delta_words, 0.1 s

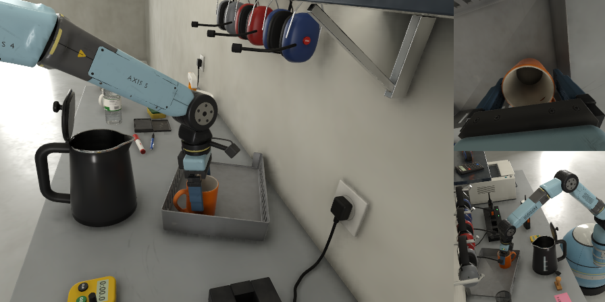R -20 449 615, 14 99 -2, -11 0 -99, 94. Camera 518, 5 46 88, 100 -10 0

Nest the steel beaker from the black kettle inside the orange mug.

R up 7 tipaway 0
